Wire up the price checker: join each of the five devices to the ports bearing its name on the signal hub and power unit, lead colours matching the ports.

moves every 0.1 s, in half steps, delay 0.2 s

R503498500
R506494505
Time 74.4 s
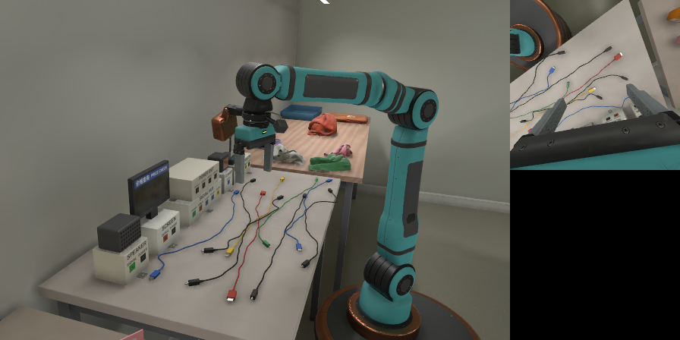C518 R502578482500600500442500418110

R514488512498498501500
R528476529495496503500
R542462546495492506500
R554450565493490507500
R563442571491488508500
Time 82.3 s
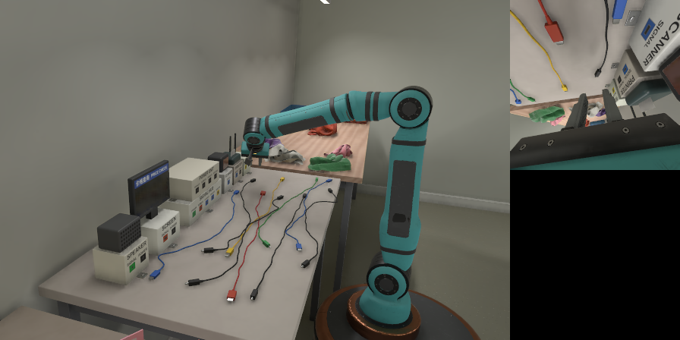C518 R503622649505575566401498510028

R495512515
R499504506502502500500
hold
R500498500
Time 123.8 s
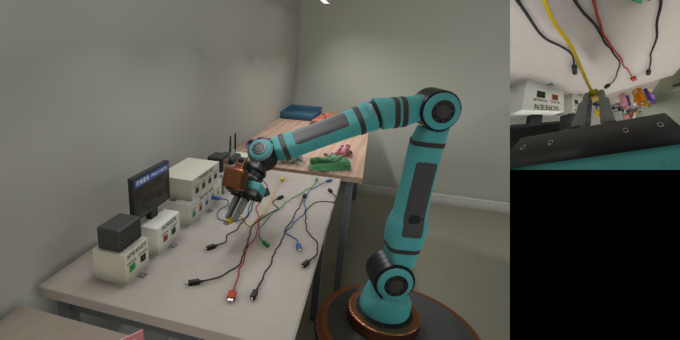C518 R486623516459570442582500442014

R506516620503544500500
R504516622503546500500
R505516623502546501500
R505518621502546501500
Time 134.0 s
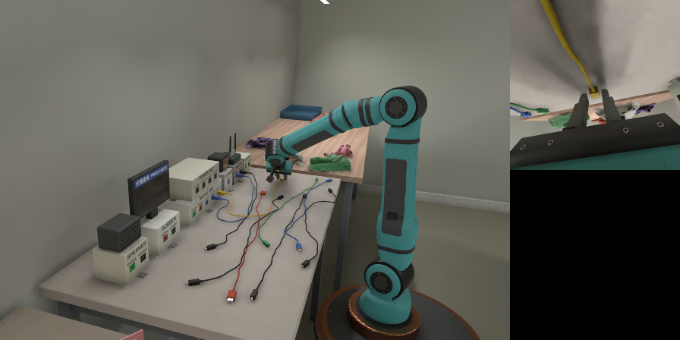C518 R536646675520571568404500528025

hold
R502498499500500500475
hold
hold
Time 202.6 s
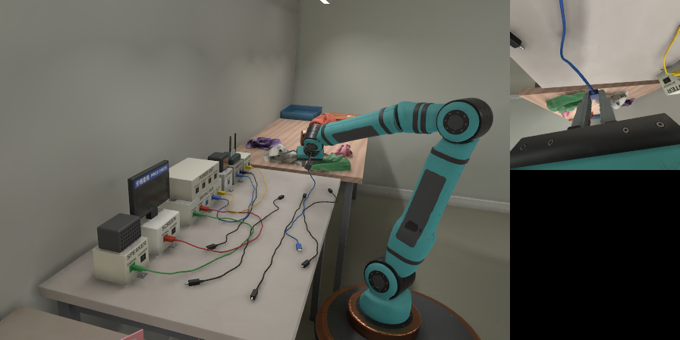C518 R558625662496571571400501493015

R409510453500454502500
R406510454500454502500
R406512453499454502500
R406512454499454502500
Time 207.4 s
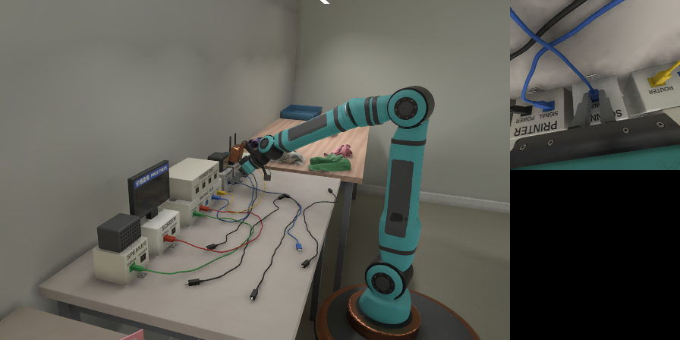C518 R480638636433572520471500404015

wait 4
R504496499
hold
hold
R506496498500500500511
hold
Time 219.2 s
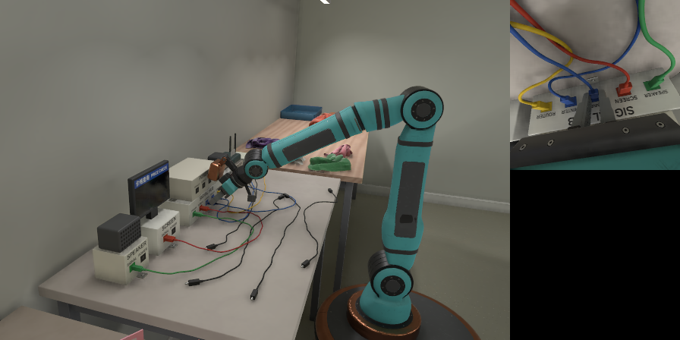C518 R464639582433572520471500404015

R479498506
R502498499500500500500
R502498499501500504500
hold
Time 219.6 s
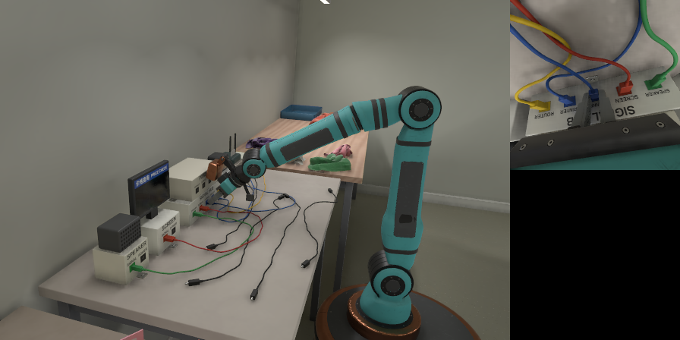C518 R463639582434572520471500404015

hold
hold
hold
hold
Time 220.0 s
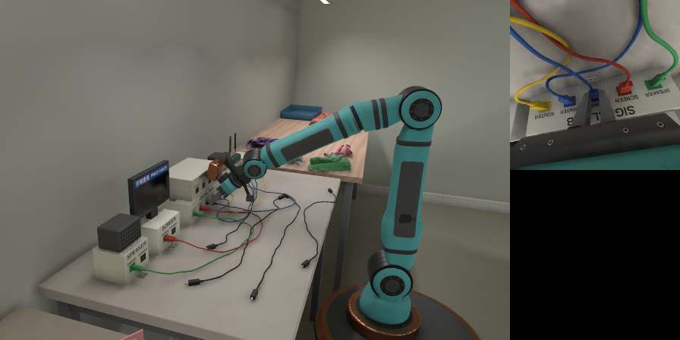C518 R463639582433571520471500404015

R502498501502500501500
hold
hold
hold
R504498501500500500510
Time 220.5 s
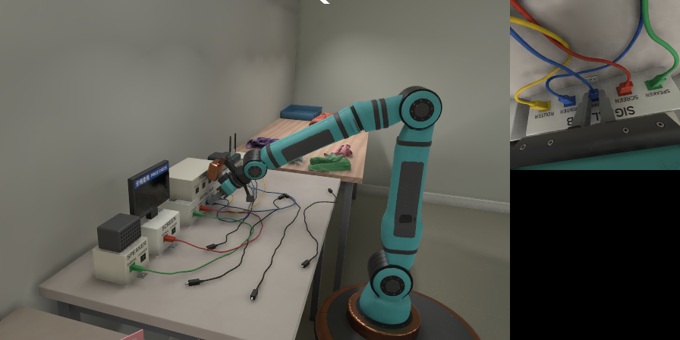C518 R463639582433571521471500404015

R504498501500500500508
hold
R502496499
R502496499
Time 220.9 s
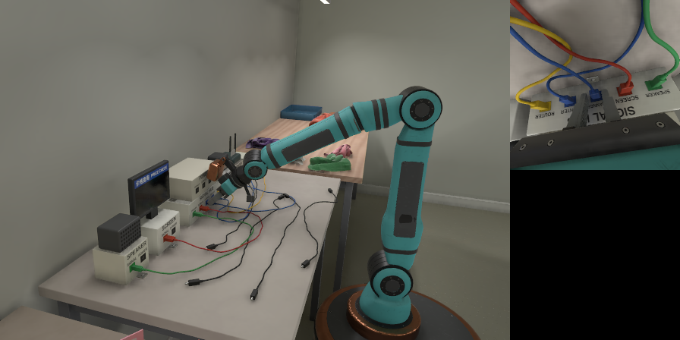C518 R464639583433571521471500404023

R510486497
R519476494500498500500
R542456485500488500500
R558442476500478500500
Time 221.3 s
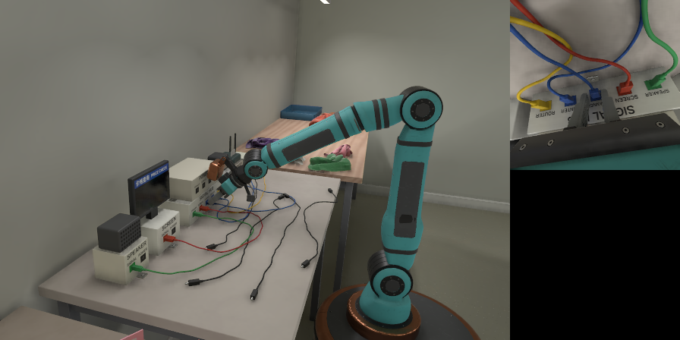C518 R464638582433571521471500404023

R562444454498468501500
R551458430498460500500
R533478408500456500500
R521490393500452500500
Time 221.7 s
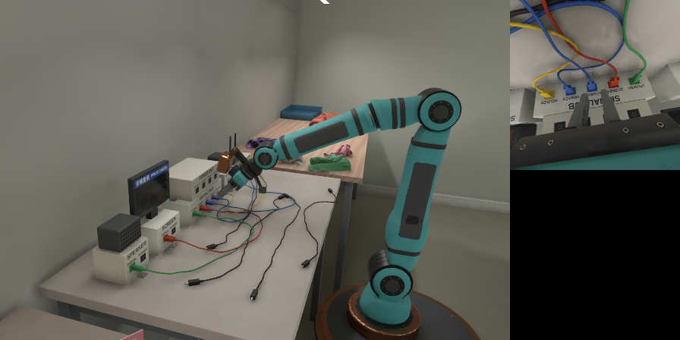C518 R473630577430571511484500401023

R515498383500452500500
R514500378498452500500
R513500377498454500500
R512502376498454500500
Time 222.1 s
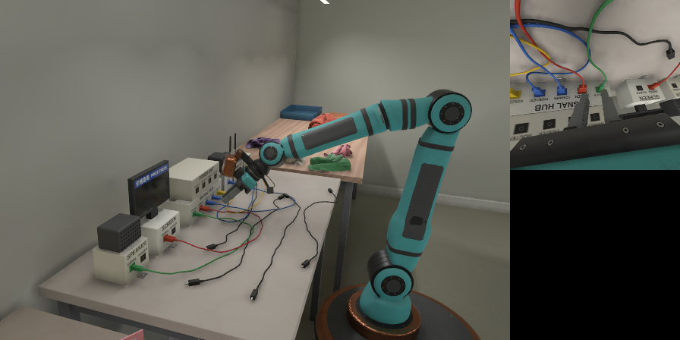C518 R477628558430571492512501401023

R512502378498454500500
R513502381498454499500
R511500393499458502500
R510500408499464502500
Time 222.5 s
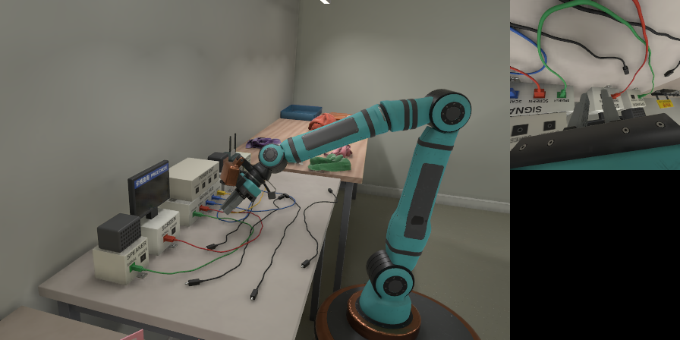C518 R479629537435571473539500408023

R509500432498472499500
R507500455498482499500
R504500476498490499500
hold
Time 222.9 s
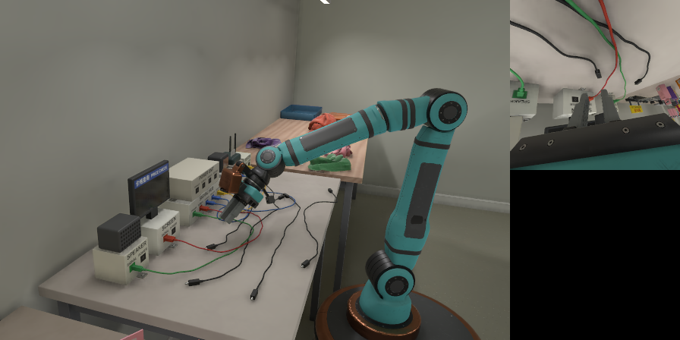C518 R481629522442571460557500418023

hold
hold
R495510494
R485524487500498500500
R471546476500496500500
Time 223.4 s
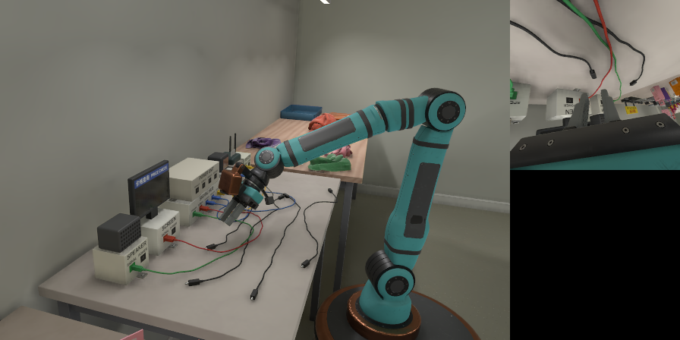C518 R481629520443571458559500419023

R460562470500494500500
R462568471
R470562477
R484544485
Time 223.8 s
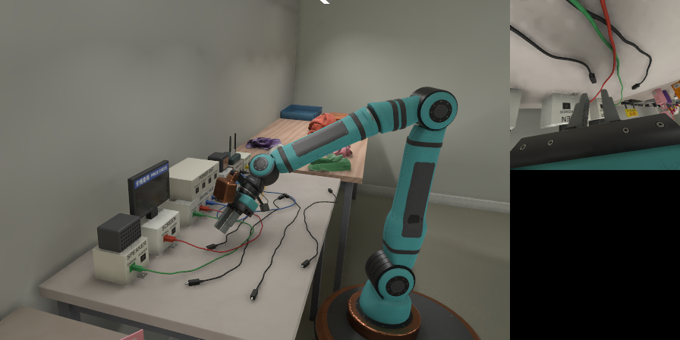C518 R476636517444571457561500421023

R493528492
R500512497
hold
hold
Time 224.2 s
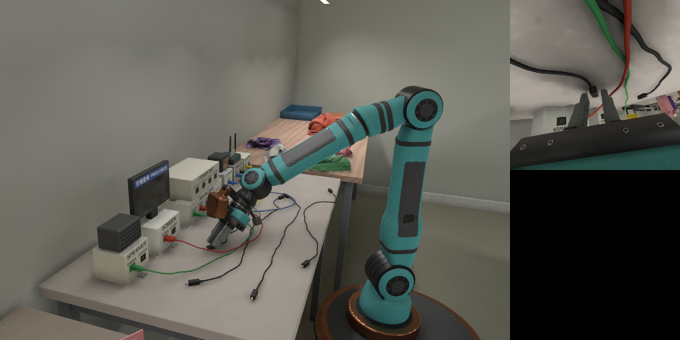C518 R472645513445571456562500421023

hold
R502498501500500500477
hold
hold
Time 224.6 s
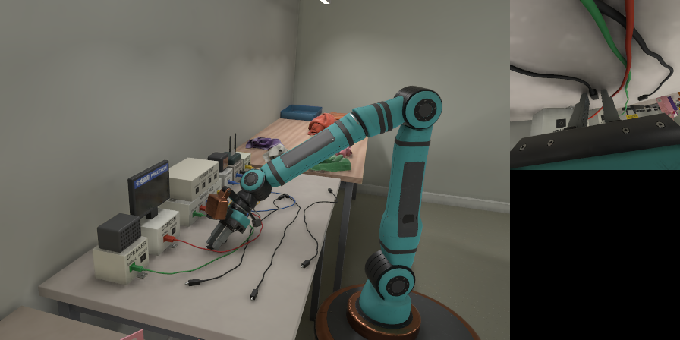C518 R472646513444571456562500421021

hold
R502492501
R503482500
R504460501502502501500
R506434502499508502500
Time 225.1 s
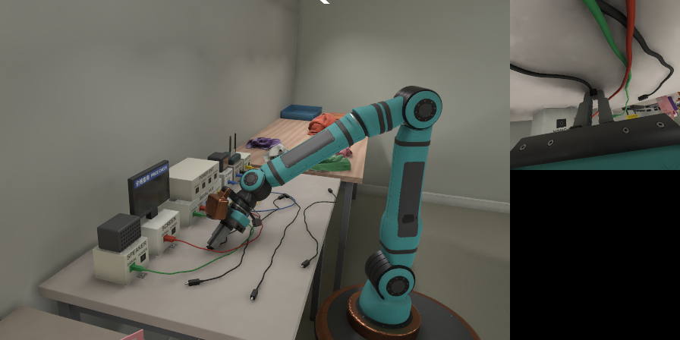C518 R471646513445571456562500421011

R507410508499516502500
R509392514500526500500
R509396536502534501500
R514414566502538501500
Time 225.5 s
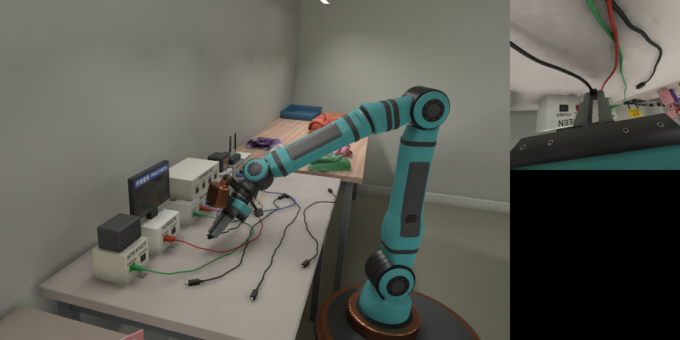C518 R472634514442571460557499418011

R516440597499540502500
R518464616500538500500
R518478625500538500500
R517486628502538501500
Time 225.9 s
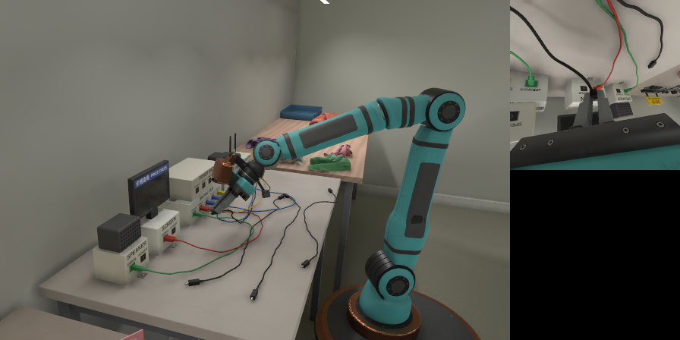C518 R474620526434570474537499407011

R519488629502538501500
R518488630502536500500
R519488630500536500500
R518488629500538500500
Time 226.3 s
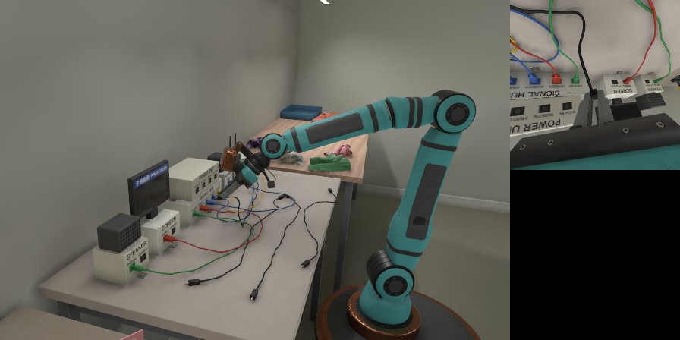C518 R477618548430570489515499401011

R516490630502538500500
R510492628502538500500
R497502612502536500500
R474514587502534500500
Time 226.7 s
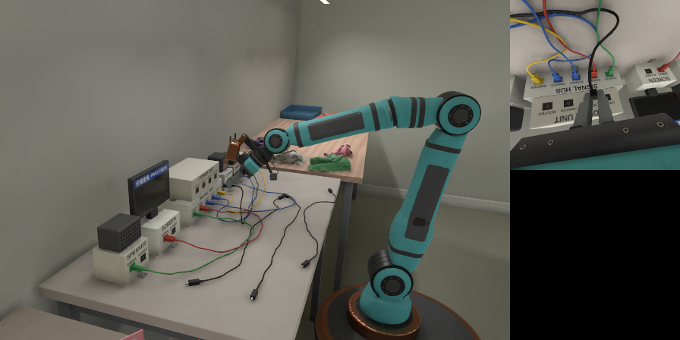C518 R480616571429570504493499400011

R458522557502528500500
R450522535502520500500
R458514521
R470506511500504500500
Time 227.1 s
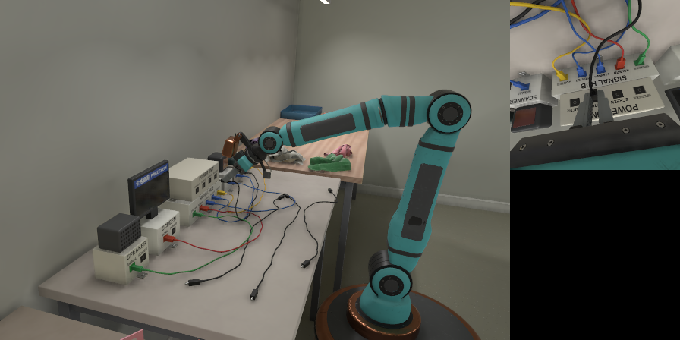C518 R475618586431570518474500403011

R483500505
hold
hold
hold
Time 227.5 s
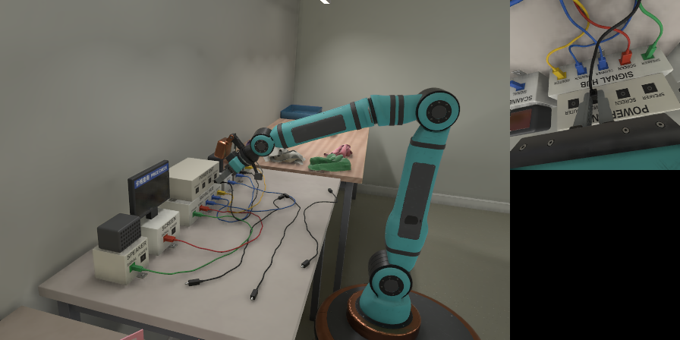C518 R469620588432571520471500404011

hold
R498498501
R494498502
R492496502
R490496503
R490496503
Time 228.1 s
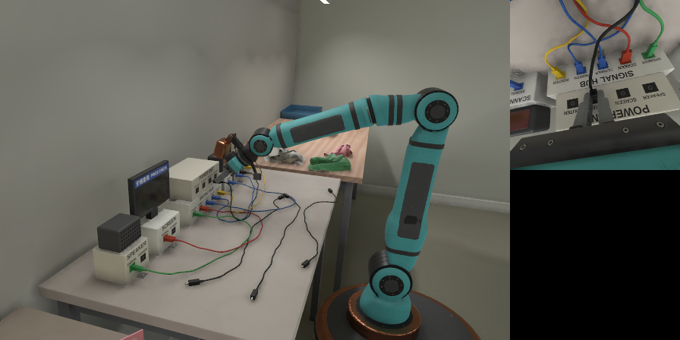C518 R468620588432571520471500404011

R489498503
R489498503
R487498504
R483498505
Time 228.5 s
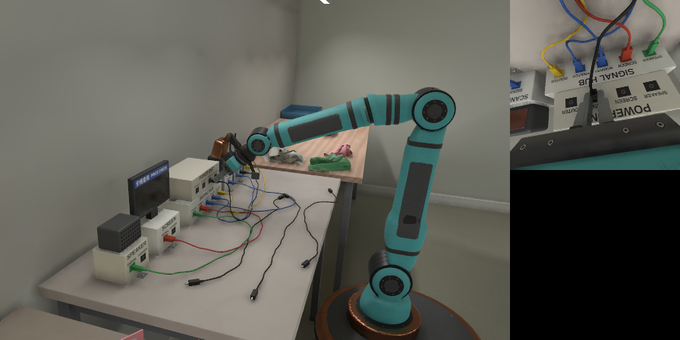C518 R467620588433571520471500404011

R479498506
R479498506
R475498507
R500498500500500500500
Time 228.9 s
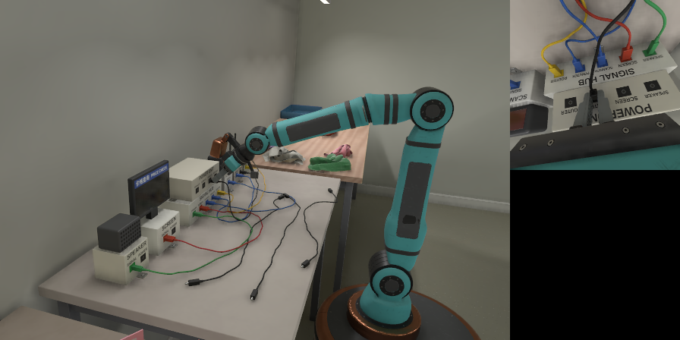C518 R466620589434572520471500404011

R504498499501500504500
hold
hold
hold
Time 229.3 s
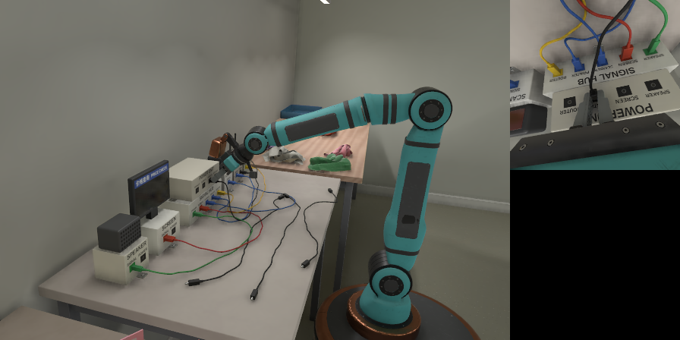C518 R465620589433572520471500404011

hold
R506496498501500502500
hold
R508496498
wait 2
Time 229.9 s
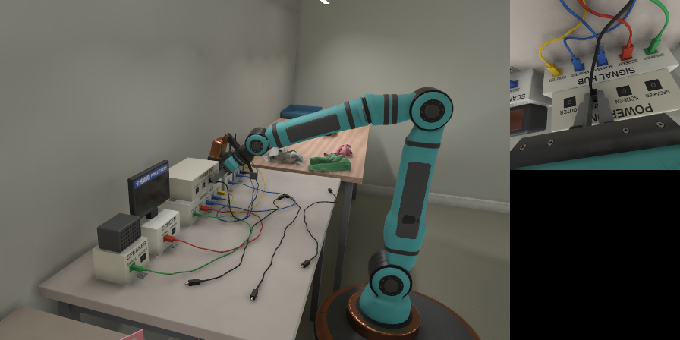C518 R465620589432570520471500404011

R506496498
R502496499
R496496501
R492496502
R489496503
R485496505
R481498506
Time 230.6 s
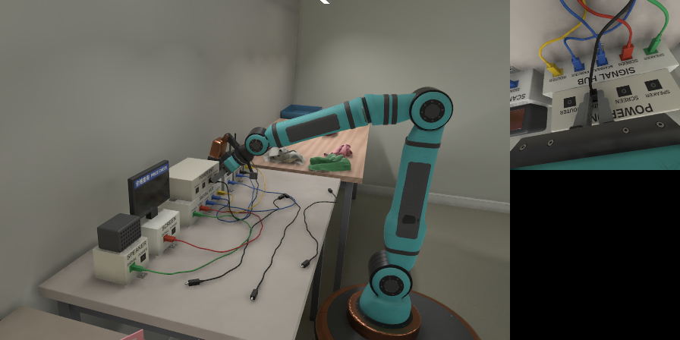C518 R465620589433571520471500404011

hold
R479498506
R479498506
hold
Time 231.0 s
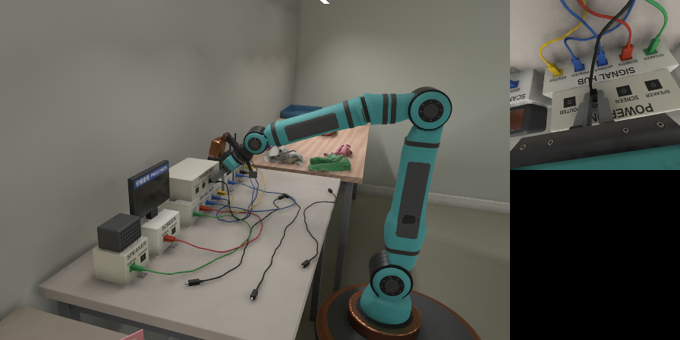C518 R465620589434573520471500404011

R500498500501500502500
R498498501501500504500
hold
hold
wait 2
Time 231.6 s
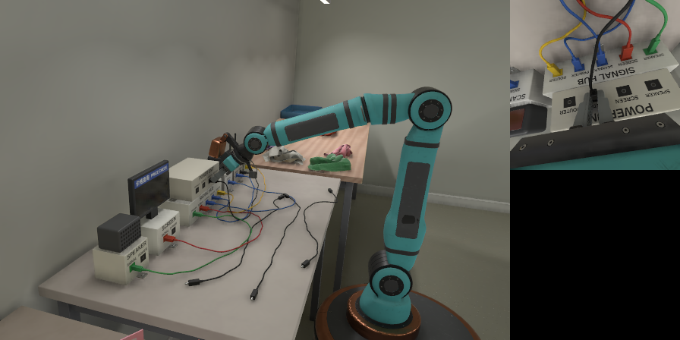C518 R465620589434572520471500404011

R500496500501500504500
R502496499
R502496499501500504500
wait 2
R502496499501500502511
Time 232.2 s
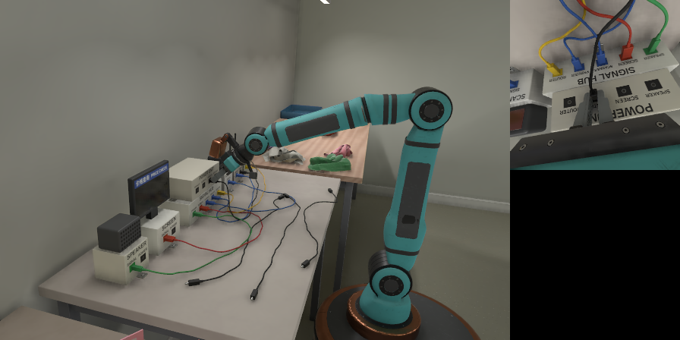C518 R465620589433571520471500404011

hold
hold
hold
R504496501
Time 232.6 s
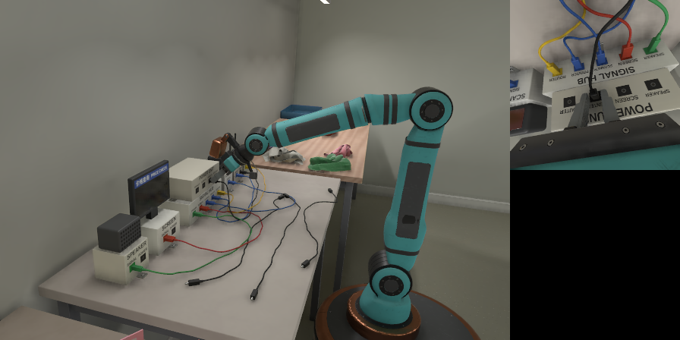C518 R465620589432571520471500404022

R510488499
R521476494
R542456485500496500500
R560444471500492500500
R561452440500486500500
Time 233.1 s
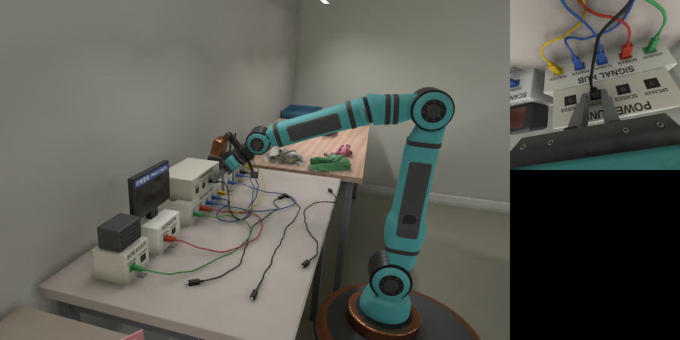C518 R467618589432571520471500404022

R548474405500482500500
R525498380500480500500
R512512370500480500500
R503520367500480500500
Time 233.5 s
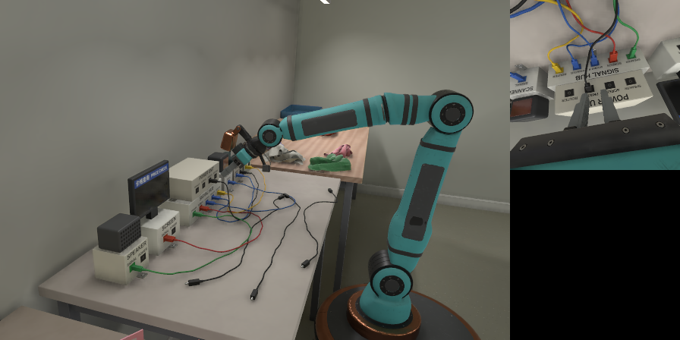C518 R476611579431570516478500402022

R502522366500480500500
R500522365500480500500
R500522365498482500500
R500524366498482500500
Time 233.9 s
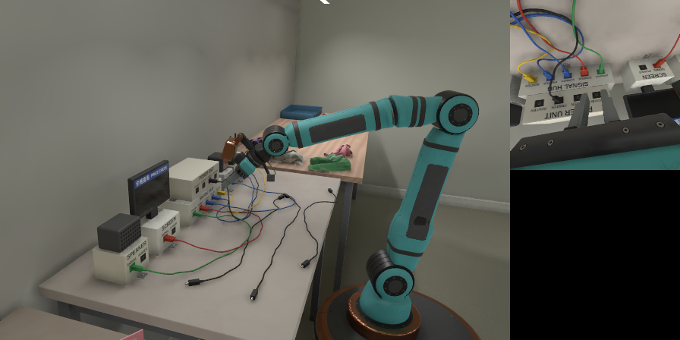C518 R477614557429570508489501401022

R501524366498480500500
R500524364500480500500
R500524364500480500500
R498524364498480500500
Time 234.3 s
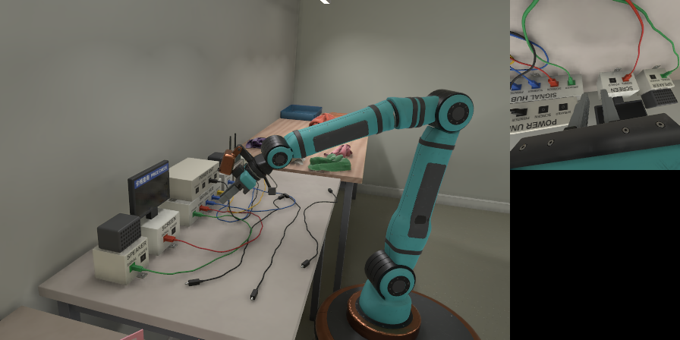C518 R477618533429570500500501400022

R500522366498480500500
R500522365498482500500
R500524365500482500500
R500524365500482500500
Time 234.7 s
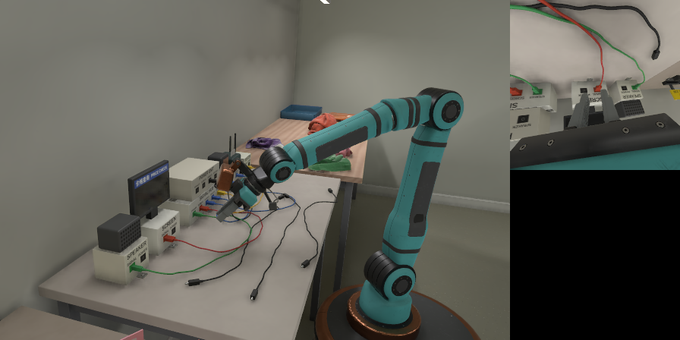C518 R477622510429570492512501401022

R500524368498480500500
R501520382498482502500
R500516400498484502500
R502510426
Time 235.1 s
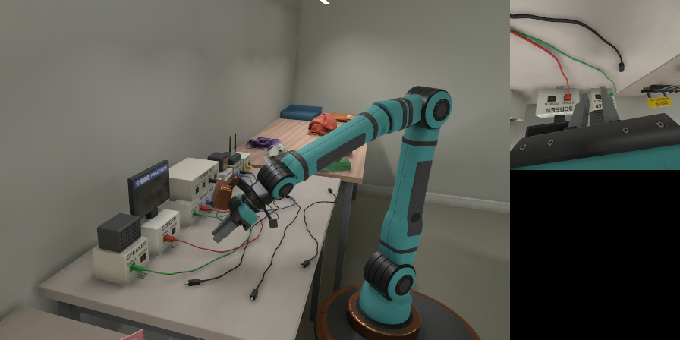C518 R476626487431571485522501403022

R501508451500492500500
R501502475
hold
R503498497
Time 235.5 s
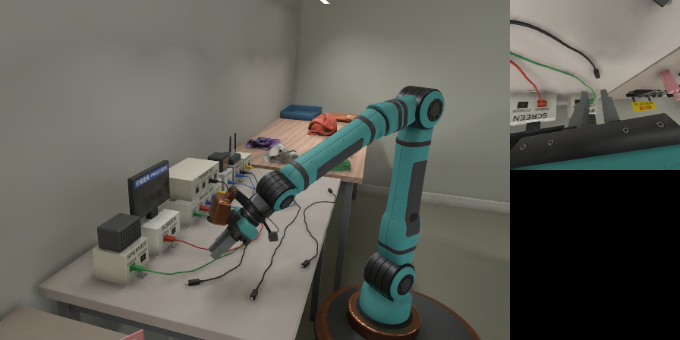C518 R476629472432570480529501404022

hold
hold
R492508498498500499500
R481522494
R464544488498498499500
